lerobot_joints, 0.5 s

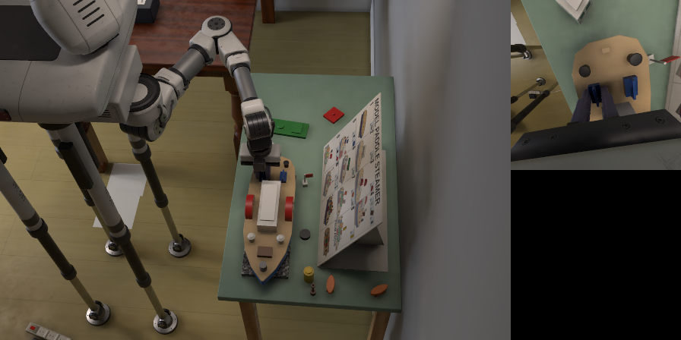R joints -70 91 93 141 91 87 19, 549 -3 76, 0 0 -100, 100 0 0, 19. Torso joints 591. Base. Camera 736 -1012 1528, -12 57 -81, 99 10 -7
{"j1.pos": -69.9, "j2.pos": 91.2, "j3.pos": 92.7, "j4.pos": 140.6, "j5.pos": 91.4, "j6.pos": 87.1, "j7.pos": 19.2, "grip.pos": 18, "t1.pos": 591.0, "forward.pos": 0.0, "left.pos": 0.0, "turn_left.pos": 0.0}

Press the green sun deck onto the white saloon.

{"j1.pos": -70.0, "j2.pos": 91.4, "j3.pos": 92.1, "j4.pos": 140.7, "j5.pos": 90.9, "j6.pos": 87.3, "j7.pos": 19.3, "grip.pos": 27, "t1.pos": 591.1, "forward.pos": 0.1, "left.pos": -0.1, "turn_left.pos": 0.0}
